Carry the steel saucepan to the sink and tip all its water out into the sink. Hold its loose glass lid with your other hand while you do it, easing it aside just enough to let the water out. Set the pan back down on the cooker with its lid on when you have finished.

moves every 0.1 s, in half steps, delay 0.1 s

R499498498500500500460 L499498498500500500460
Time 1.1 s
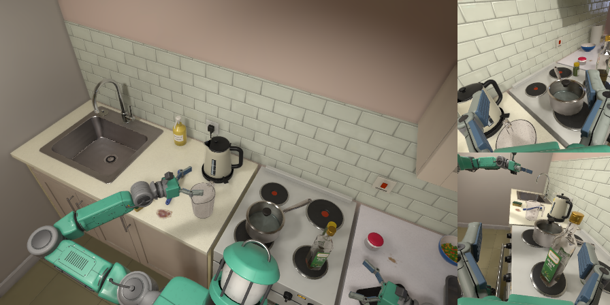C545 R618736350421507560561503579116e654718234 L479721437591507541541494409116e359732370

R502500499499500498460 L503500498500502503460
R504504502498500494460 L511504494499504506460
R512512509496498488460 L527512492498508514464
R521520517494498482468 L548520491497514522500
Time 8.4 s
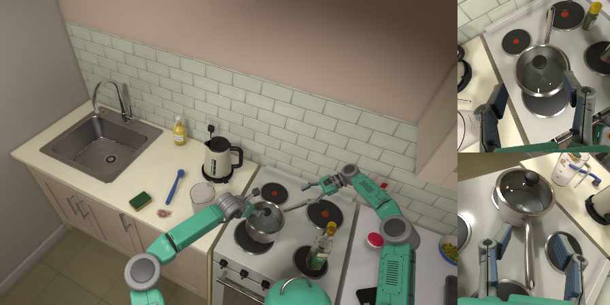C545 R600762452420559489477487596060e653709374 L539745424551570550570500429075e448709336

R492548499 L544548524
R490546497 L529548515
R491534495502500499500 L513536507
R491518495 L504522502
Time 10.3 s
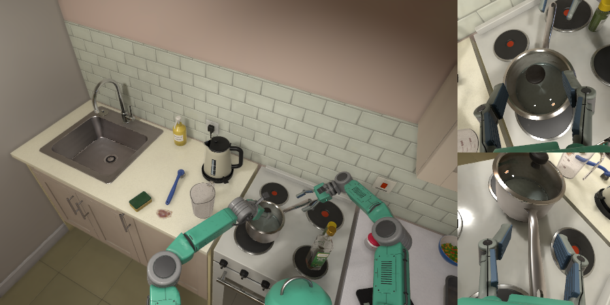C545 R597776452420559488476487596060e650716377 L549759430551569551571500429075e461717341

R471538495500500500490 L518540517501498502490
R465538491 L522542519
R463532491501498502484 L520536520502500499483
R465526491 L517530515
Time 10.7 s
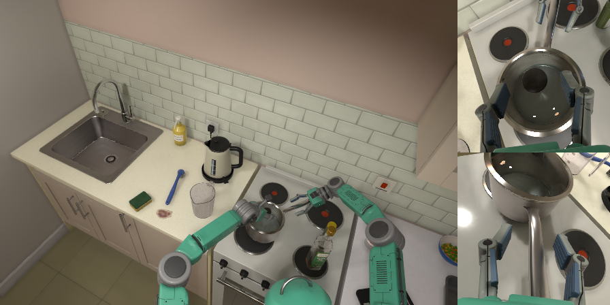C545 R591785451420559487475487596059e647721378 L553769435550570551571500430062e468723343

R471518492500500500489 L514522512
R481510492 L510514507
R490504493 L506506501
R494500492
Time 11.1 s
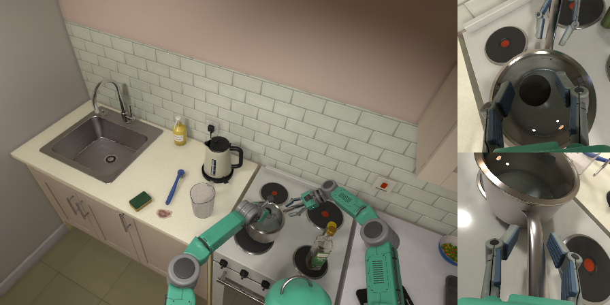C545 R586789451420559487475487596042e644723380 L556774438551569551571500429058e474728344

R495498494 L498496497500500500497
L498496497
R499496496500500500460 L499496496500500500460
R499496496500500500460 L499496496500498500460
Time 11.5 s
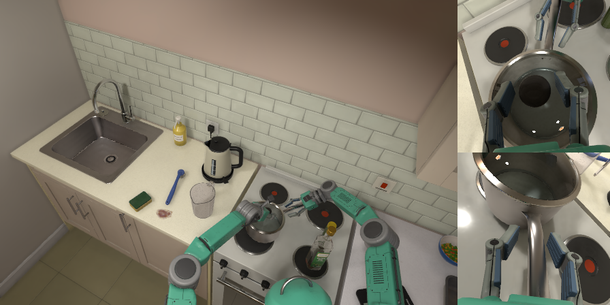C545 R585790451420559487475487596042e643723380 L557774438551569551571500429051e475729344

R499496496500500500460 L498496497501498502460
hold
R499496496500500500471 L496496495
hold
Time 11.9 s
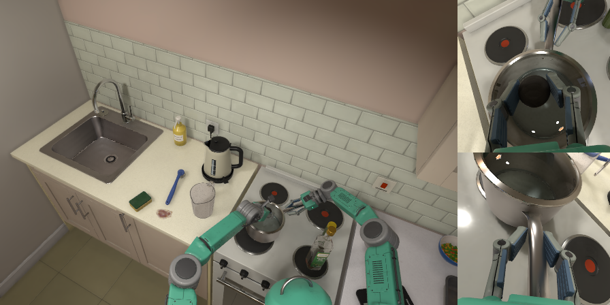C545 R586790451420559487475487596021e643723380 L557774439550569551571500430037e475729344

hold
hold
R498490494 L499490496
R498484494 L499484496
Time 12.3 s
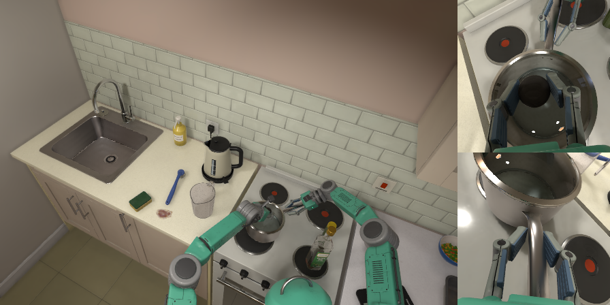C545 R586790451420559487475487596021e643723380 L557774438550570551571500430037e475729344

R498472494500500503500 L498472494
R498458494498500507500 L497462492
R495440494497500512500 L495448491
R494432492 L494438489
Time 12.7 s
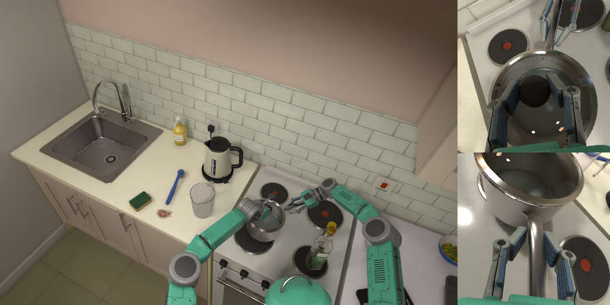C545 R586785451421560487475487596021e644720379 L557770439550570551571501430037e475726344

R494420489496502511500 L493428490502502499500
R491412489496502511500 L490420490
R487410487 L487418490
R486412485496502511500e505484494 L485420487500502497500
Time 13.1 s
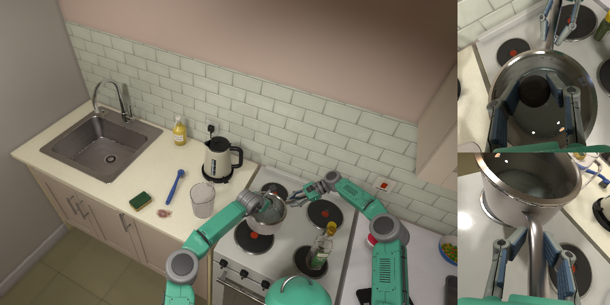C545 R584770451420559488476487596021e646712377 L555754438550570551571501429037e473719344

R482414483496504511500e508482491 L480422487500504497500
R480414480497506512500e508476491 L477422487502506499500
R476416478497506512500e507474487 L473422485502506499500
R473418475496506511500e506476488 L469426483500506497500
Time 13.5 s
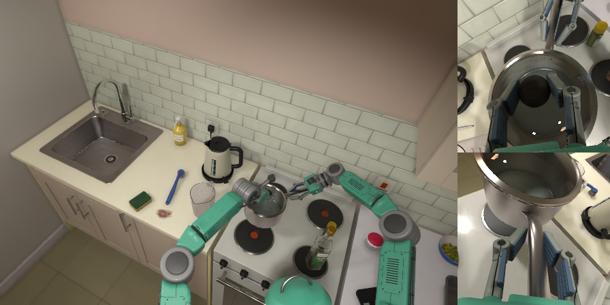C545 R581754448419559491480487597021e649701373 L551738437552570549568501427037e471712342

R466420473496508511500e506478488 L463428481500508497500
R461426472499508511500e505476486 L457432480499508498500
R456430469499508511500e503480490 L453436478500508497500
R450434468499508511500e498480491 L447442478502508499500
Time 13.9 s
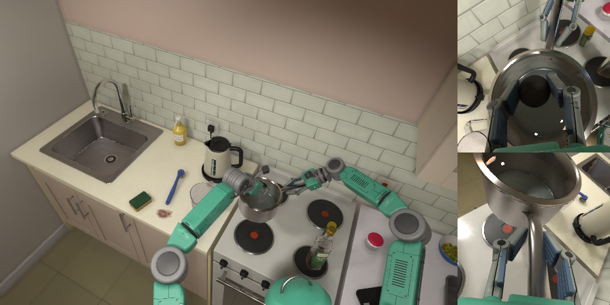C545 R573739443419559496486487598021e650690368 L543723434555570546564500423037e466706340

R444442467499506511500e491484495 L440448475500506500500
R442448467497504512500e487490500 L439454474499506498500
R444458470e485496504 L442464474
R449464476499500511500e483502508 L447472478500502497500
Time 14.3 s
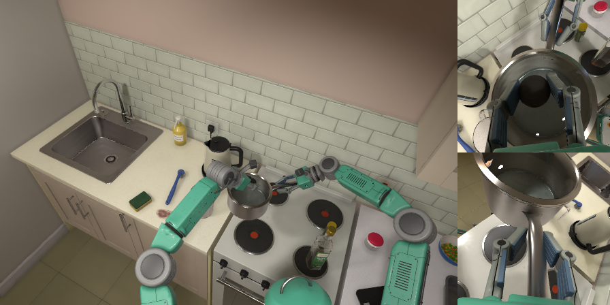C545 R561729437419559501491487599021e647681364 L531714430557570543560501420037e458702337

R464476482499500511500e490510510 L464482482
R480482487e499516511 L479488489
R494488492e505520514 L493492490
Re508522514
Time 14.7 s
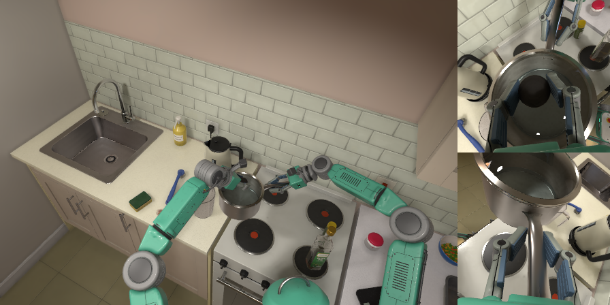C545 R554726435419559501492487599021e643678363 L523711428558569543560500420037e451701335

L501496494
hold
hold
B501502499
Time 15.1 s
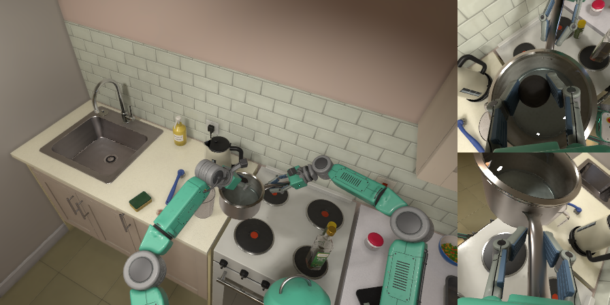C545 R554727435419559501492487599021e643678363 L524711428557570543560500420037e451701335

B503506498
R497488492 B505510497
B507514496
B509517495
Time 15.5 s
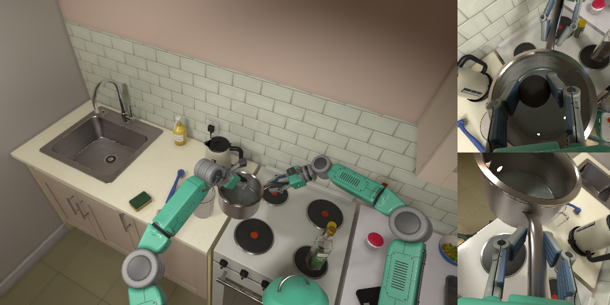C545 R553726436419559501493487599021e641678363 L522711429558570543559501419037e448701336

B512521494
B514525493
B515528491
B517531490
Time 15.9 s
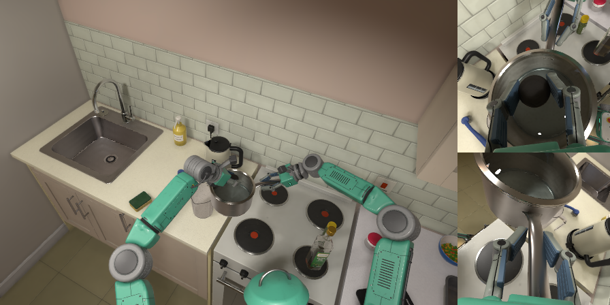C545 R544726438419559503495487599021e632677364 L514711432559570542558501418037e439701339

B519534489
B521538488
B523541488
B525544487
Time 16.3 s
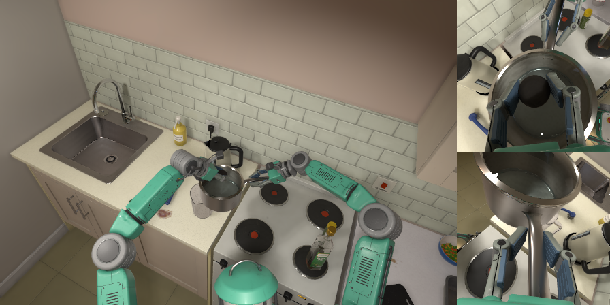C545 R533726443419559506498487599021e619678365 L502711437560570540555501416037e425701347

B526547486
B527550485
B528552484
B530554483
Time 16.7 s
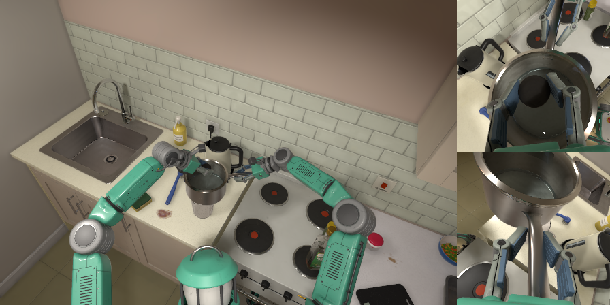C545 R517726449420559509502487599021e600678367 L486711445562569537551500414037e406701358

B532556483
B533558482
B533560482
B534561481
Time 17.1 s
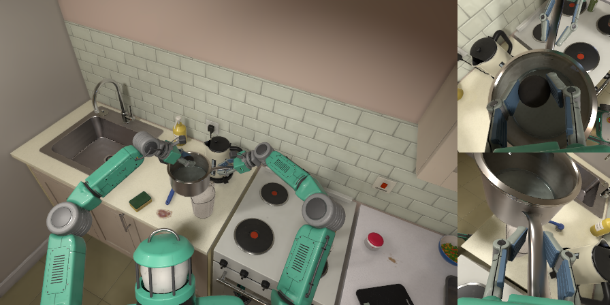C545 R499726458420559514508487599021e578678371 L468711455564569534546501411037e384701373

B535562481
B536564481
B536565480
B536565480
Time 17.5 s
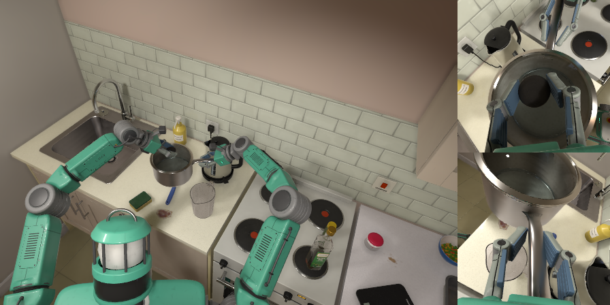C545 R480726468421559518513487598021e554678377 L448711468565569530541501409037e359701390

B536565480
B536564480
B536564480
B536564480
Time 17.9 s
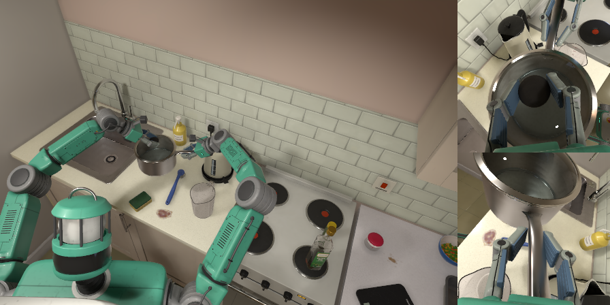C545 R460726480423559523520487597021e529678385 L428711482567569526535500406037e336701410

B536565480
B536564481
B535562481
B534561482
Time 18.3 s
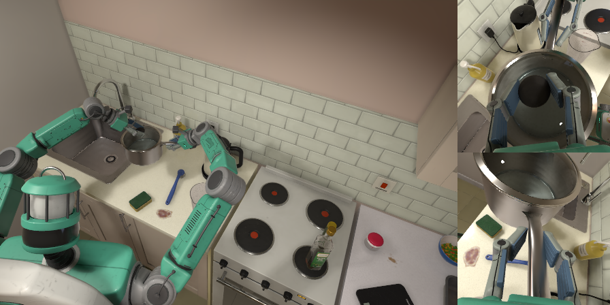C545 R442726493424559528525487596021e504678394 L411711497569569522529501404037e313701430

R500490493501500512500 B533560482
B533558482
B531555483
R499490496 B530554484
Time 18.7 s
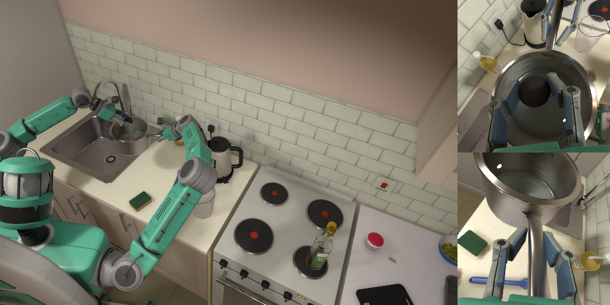C545 R425726506426559532531488594021e482678404 L394711511570569517524500403037e294701451

B529552484
R498488494 B527549485
B525546486
B524544486
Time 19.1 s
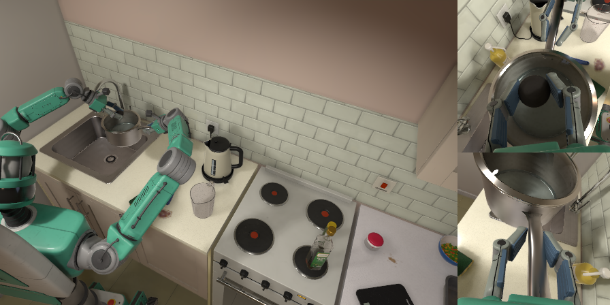C545 R412726518427559535535488593021e464678413 L381711525571570514519500402037e278701469

B523541487
B521537489
B519534490
B517531490
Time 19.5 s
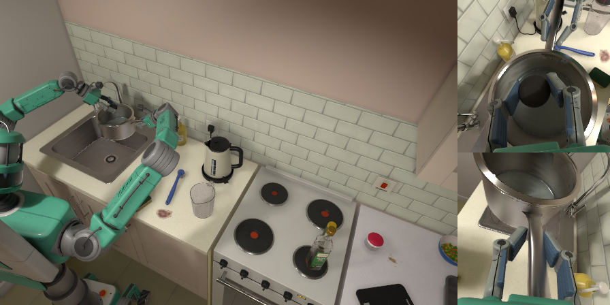C545 R402726528429559538539488591021e449678421 L371711536571569511516500401037e266701485

B515527491
B513524493
B511520494
B509517495
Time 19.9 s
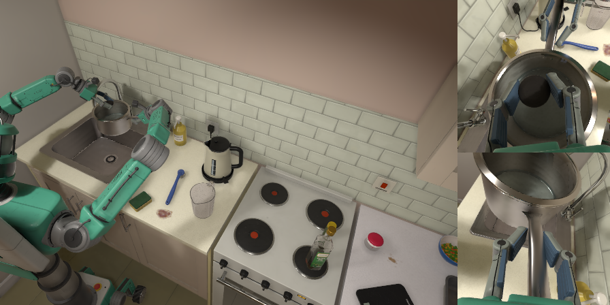C545 R395726535430559540541488590021e440678427 L365711543571569510513500401037e258701496

B507513496
B505509497
B502505499
hold
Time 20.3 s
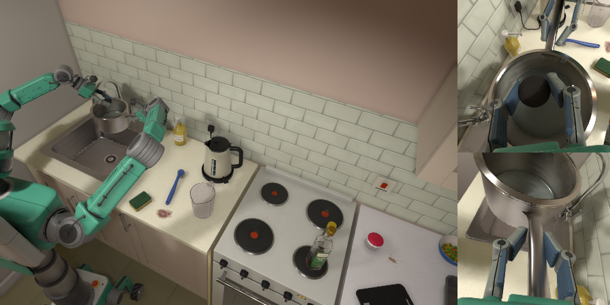C545 R392726538430559540542488590021e435678430 L362711547572569509512500401037e254701501

hold
hold
hold
hold
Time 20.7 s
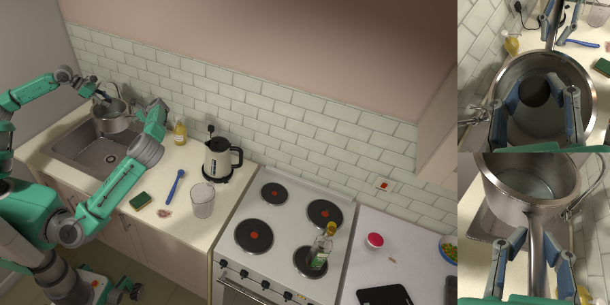C545 R393726537430559541542488590021e435678430 L363711546571569509512500401037e254701501

hold
hold
hold
hold
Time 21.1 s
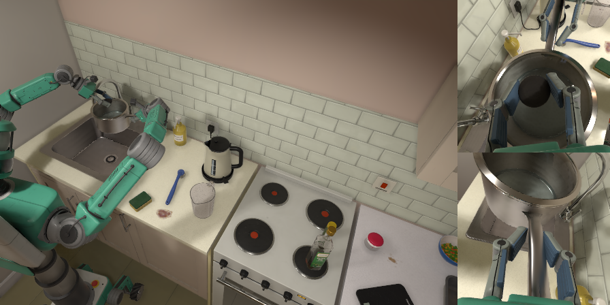C545 R393726537430559540542488590021e434678431 L363711546571569509512500401037e253701501

hold
R496500501501500502500 L492502499502502499500
R495510506503500500500 L491514505503502498500
R491528517506500501500 L485530514508504497500
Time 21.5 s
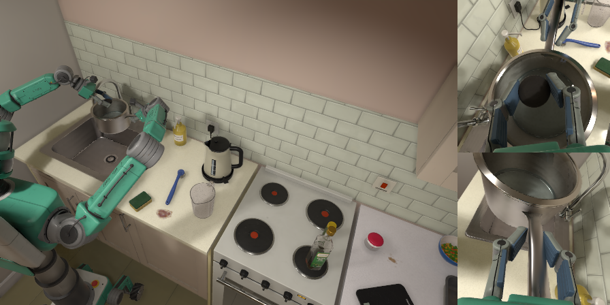C545 R393727538431561540541487590021e434678431 L362712547572569509511501401037e253702502

R488540527512500503500 L484544522510508493500
R485554537514500499500 L480560530511510491500
R486564541516500498500 L478568534515510491500
R485568542519500495500 L476568531517512489500
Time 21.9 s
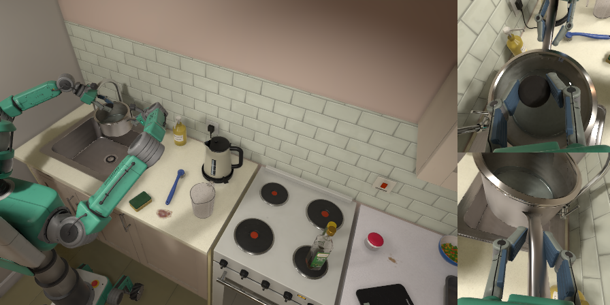C545 R391739546434560545541478589021e433683437 L360725553576564510506508400037e248710504

R485566539521500494500 L476566528519514488500
R486566534521498491500 L478568524521516489500
R486568531524498492500 L479572521526516488500
R487564525525498490500 L483568521527518486500
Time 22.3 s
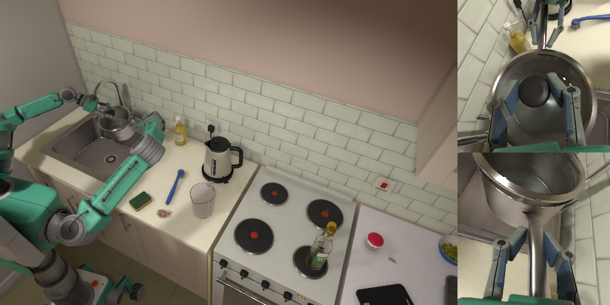C545 R388756556440560554538462584021e431692445 L356741561582556510496523403037e242724507

R489554516527498489500 L488564517529518488500
R490540503527498489500 L488554504530518490500
R491530492527498489500 L487544490530516490500
R489516486525498490500 L486532478528516491500
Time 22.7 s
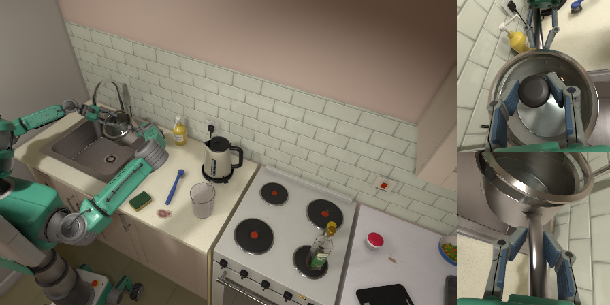C545 R387769560448556565532442575021e433702448 L353756564588546509486544411037e239740507

R489506483524498492500 L483522475530514492500
R488494484522498493500 L483512475526512495500
R488490484521498494500 L484506477522512496500
R489484486519496498500 L487498480519510495500
